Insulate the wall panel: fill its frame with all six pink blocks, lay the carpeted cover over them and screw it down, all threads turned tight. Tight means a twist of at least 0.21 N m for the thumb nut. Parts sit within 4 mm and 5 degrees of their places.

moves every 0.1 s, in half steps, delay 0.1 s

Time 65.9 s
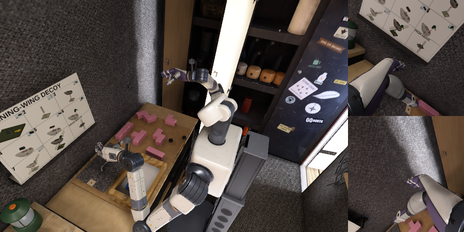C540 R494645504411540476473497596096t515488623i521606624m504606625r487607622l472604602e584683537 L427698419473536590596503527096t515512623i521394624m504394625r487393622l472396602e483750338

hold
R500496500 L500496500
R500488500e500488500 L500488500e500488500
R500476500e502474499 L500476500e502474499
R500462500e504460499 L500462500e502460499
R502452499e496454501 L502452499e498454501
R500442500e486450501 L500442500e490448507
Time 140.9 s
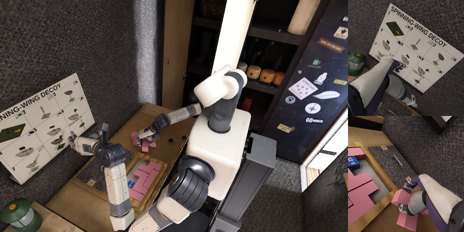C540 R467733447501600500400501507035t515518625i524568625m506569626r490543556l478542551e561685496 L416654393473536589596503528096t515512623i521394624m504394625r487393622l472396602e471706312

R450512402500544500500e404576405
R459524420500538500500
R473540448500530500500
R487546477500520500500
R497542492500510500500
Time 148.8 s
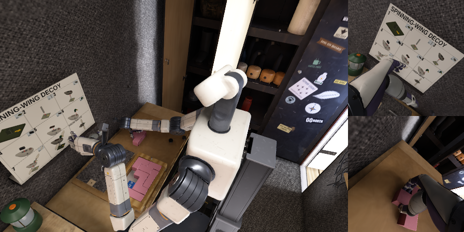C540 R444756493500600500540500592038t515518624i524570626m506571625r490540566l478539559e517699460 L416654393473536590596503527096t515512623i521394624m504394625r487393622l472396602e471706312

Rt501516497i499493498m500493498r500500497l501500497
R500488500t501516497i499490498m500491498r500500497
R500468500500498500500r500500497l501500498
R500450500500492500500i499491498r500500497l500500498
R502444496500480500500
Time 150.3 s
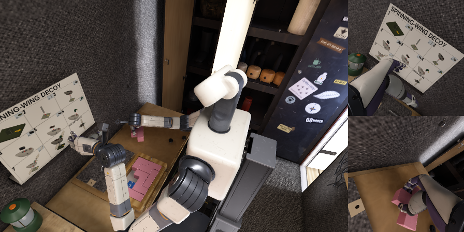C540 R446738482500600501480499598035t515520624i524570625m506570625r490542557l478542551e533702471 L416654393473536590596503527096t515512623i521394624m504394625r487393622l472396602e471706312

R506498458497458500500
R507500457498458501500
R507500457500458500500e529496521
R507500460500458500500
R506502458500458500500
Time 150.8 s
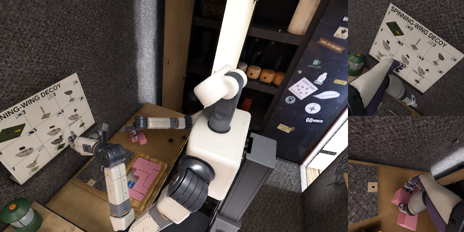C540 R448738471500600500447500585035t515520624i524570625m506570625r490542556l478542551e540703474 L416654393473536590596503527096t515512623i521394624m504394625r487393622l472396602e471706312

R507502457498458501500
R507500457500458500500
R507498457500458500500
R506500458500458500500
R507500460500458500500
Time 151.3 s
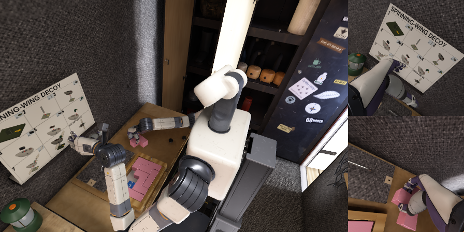C540 R449738461500600501421500561035t515520624i524570625m506570625r490542556l478542551e545701478 L416654393473536590596503527096t515512623i521394624m504394625r487393622l472396602e471706312

R507500460499458498500
R507500457499458498500
R506500458498458501500t500517496r500501500
R507500457498458501500e506484521
R507500460500458500500
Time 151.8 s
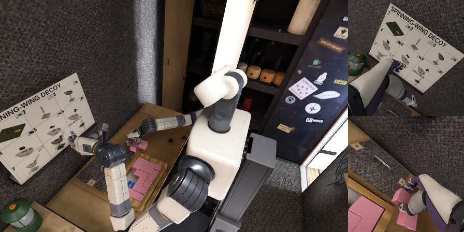C540 R451738451500600500405500530035t515520624i524570625m506570625r490542556l478542551e548699481 L416654393473536590596503527096t515512623i521394624m504394625r487393622l472396602e471706312

R506498458500458500500
R506500458500458500500
R507500457498458501500
R507500457500458500500
R507500457499456498500
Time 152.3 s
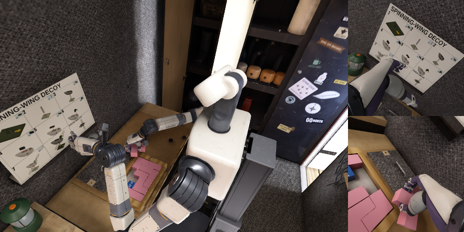C540 R452738441500600501400500496035t514520624i524570625m506570625r490543556l478542551e548696485 L416654393473536590596503527096t515512623i521394624m504394625r487393622l472396602e471706312

R506500458499458498500
R507500460498458501500
R507500457498458501500
R507500460500458500500
R506500458500458500500
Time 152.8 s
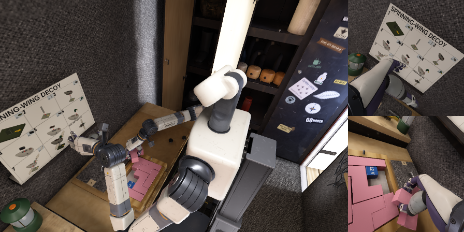C540 R454738430500600500408500461035t514520624i524570625m506570625r490543556l478542551e544693487 L416654393473536589596503528096t515512623i521394624m504394625r487393622l472396602e471706312

R506500458500458500500
R507500457499458498500
R507500457499458498500
R506502458500458500500
R507504457500458500500
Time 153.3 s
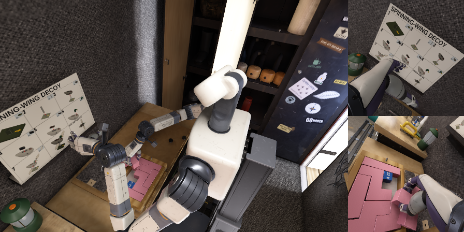C540 R456738420500600500427500431035t514520624i524570625m506570625r490543556l478542551e538690487 L416654393473536589596503528096t515512623i521394624m504394625r487393622l472396602e471706312

R506506458500458500500
R507508460500458500500
R506510458500464500500
R507514460500474500500
R505516461
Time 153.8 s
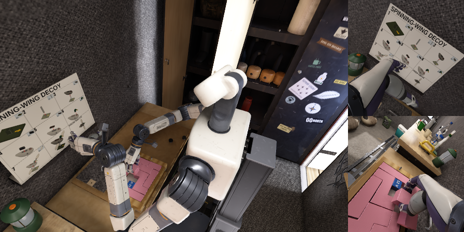C540 R457740410500600501455500411035t514520624i524570625m506570625r490543556l478542551e530690483 L416654393473536589596503528096t515512623i521394624m504394625r487393622l472396602e471706312

R504516469500496500500
R504512479
R503506490
hold
hold
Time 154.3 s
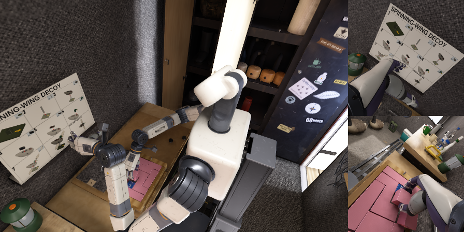C540 R458743403500600500460500408035t514520624i524570625m506570625r490543556l478542551e527692479 L416654393473536590596503527096t515512623i521394624m504394625r487393622l472396602e471706312

hold
R500502500500500503500
R500508500499500506500
R501512502499502508500t502517496
R501514502
R500512500
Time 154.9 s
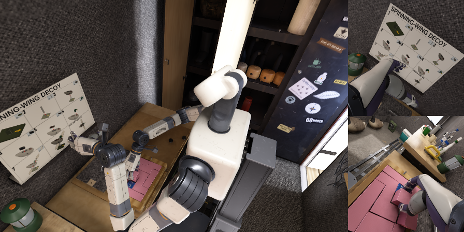C540 R458744403497600500460499408035t514520624i524570625m506570625r490543556l478542551e529693480 L416654393473536590596503527096t515512623i521394624m504394625r487393622l472396602e471706312

R500512500
R499512498
R500512500
R500512500
R500512500
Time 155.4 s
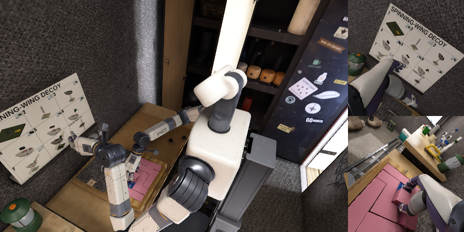C540 R458747403496600500459498409035t515520624i524570625m506570625r490543556l478542551e530694479 L416654393473536589596503527096t515512623i521394624m504394625r487393622l472396602e471706312

R500510500
R500510500
R500510500
R500512500
R500512500
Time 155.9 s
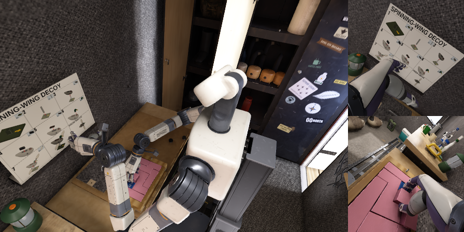C540 R458750403496600500459498409035t515520624i524570625m506570625r490543556l478542551e530695478 L416654393473536590596503527096t515512623i521394624m504394625r487393622l472396602e471706312

hold
R500504500
hold
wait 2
Rt501509499i500496499m500496499
R500498500t501500500i500499500m500499500
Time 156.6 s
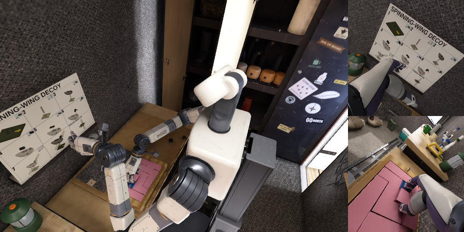C540 R458751403496600500459498409035t515520624i524570625m506570625r490543556l478542551e530695478 L416654393473536590596503527096t515512623i521394624m504394625r487393622l472396602e471706312

Rt500498500i500502500m500502500
R500496500t500496500i500504500m500504500
R500492500t500492500i500511500m500511500r500499502l500499501
R500486500t500493500m500509500r500498504l500500503
R498478501t500497500i500506500r500499503l500499503
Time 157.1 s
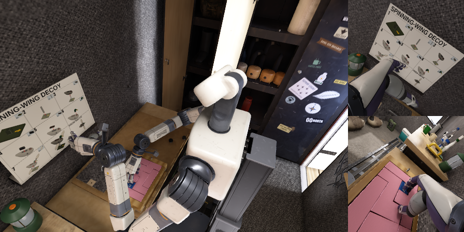C540 R458750403496600500459498409050t515513624i524578626m506579626r490542557l478541552e530695478 L416654393473536590596503527096t515512623i521394624m504394625r487393622l472396602e471706312

R500474500i500501500r500499506l501498506
R500478500t500501500
R500486500r500499505l500500503
R500492500r500500502l500500502
Rr500500502
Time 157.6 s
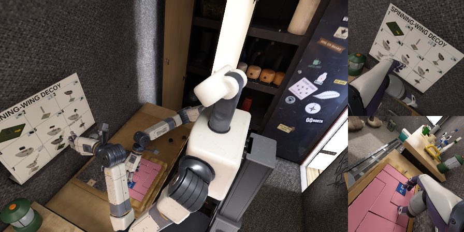C540 R458745404496600500459498409054t515512624i524581626m506582625r490540565l478540558e530693479 L416654393473536590596503527096t515512623i521394624m504394625r487393622l472396602e471706312

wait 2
Ri500501500
Rt500494501i499507501m500504500r500499505l501499501
Rt500486501i498516501m500512501r499501525l502497513
Rt500480499i498517499m499519500r497527550l499509538
Rt500483498i498515498m498519500r497556548l493542546
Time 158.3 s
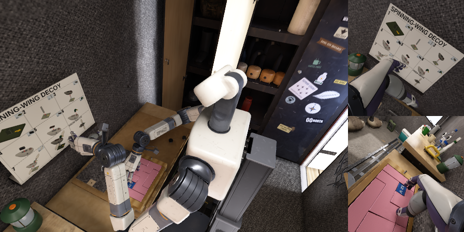C540 R458745404496600500459498409075t515502625i522594627m506590626r490539584l480536569e530693480 L416654393473536590596503527096t515512623i521394624m504394625r487393622l472396602e471706312

Rt500489498i499509498m498513499r499556527l491562528
Rm499506499r500535505l495552504
Rr500518498
Rr500510498l500510495
R495500504500504503500t500516501i500489501m500488500r500491499l501491504
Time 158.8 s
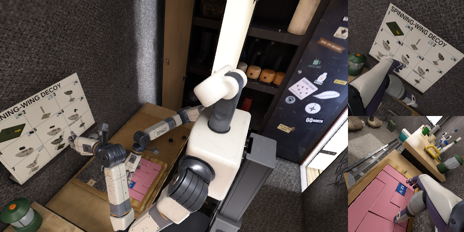C540 R458745404496600500459498409096t515488623i521605624m504606625r487603622l472601604e530693480 L416654393473536590596503527096t515512623i521394624m504394625r487393622l472396602e471706312

R486500508499512506500i500488501r500489500l501490504
R477500515497522510500t500514500i500488500m500488500r500489500l500490504
R466500521497530515500t500512500i500489500m500488500r500489500l500488502
R460500523495536516500t500514500i500488500m500488500r500489500l499489500
R458500524494538515500t500513500i500488500m500488500r500489500
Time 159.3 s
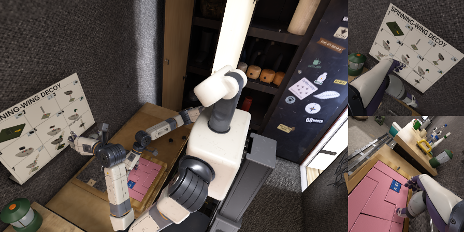C540 R453745407488599499446493416064t515509624i521587626m504588625r488587622l473583610e532695480 L416654393473536590596503527096t515512623i521394624m504394625r487393622l472396602e471706312

R457500526493540513500t500504500i500489500m500488500r500489500l500499499
R455500527493540513500t500502500i500495500m500495500r500495500l500498500
R455502524493540510500t500498500i500499500r500496500
R455502524493540510500t501509499i500495499m500499499
R455500524492540509500t500502500i500498500m500498500
